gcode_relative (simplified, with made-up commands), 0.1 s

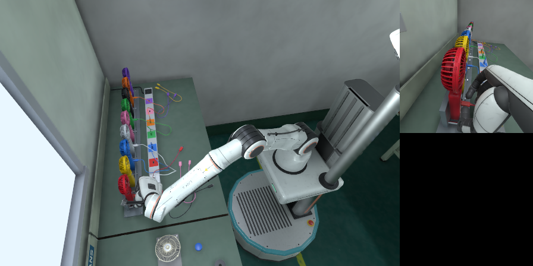R 841 -17 79, 48 -17 -86, -26 -97 4, 10, tips 23 44 154, 25 89 156, 9 63 97, -15 58 85, -32 58 77. Base. Camera 663 539 1137, -15 -62 -77, -97 25 -1

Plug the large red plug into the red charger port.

G91 G1 X-12.2 Y2.1 Z9.4 A0.0 B0.0 C0.0 S9.5
M100 (ring) 0.0 -0.2 1.1
M100 (little) -0.3 0.8 1.3
